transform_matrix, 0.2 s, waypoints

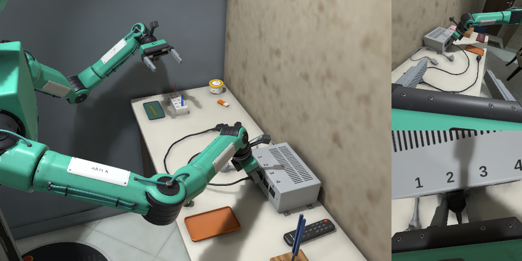R 807 -159 60, 43 -1 -90, 1 -100 1, 31. L 632 317 292, 26 -92 -29, -96 -28 0, 110. Camera 302 -1028 975, 26 77 -59, 95 -32 -1
right matrix: 0.904 0.005 0.428 0.807 0.008 -1.000 -0.006 -0.159 0.428 0.009 -0.904 0.060; gripper: 0.031
left matrix: 0.082 -0.961 0.264 0.632 -0.282 -0.277 -0.919 0.317 0.956 0.001 -0.294 0.292; gripper: 0.110

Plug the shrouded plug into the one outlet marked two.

right matrix: 0.899 0.006 0.438 0.803 0.009 -1.000 -0.003 -0.159 0.438 0.007 -0.899 0.060; gripper: 0.021
left matrix: 0.081 -0.961 0.265 0.632 -0.283 -0.277 -0.918 0.316 0.956 -0.001 -0.294 0.292
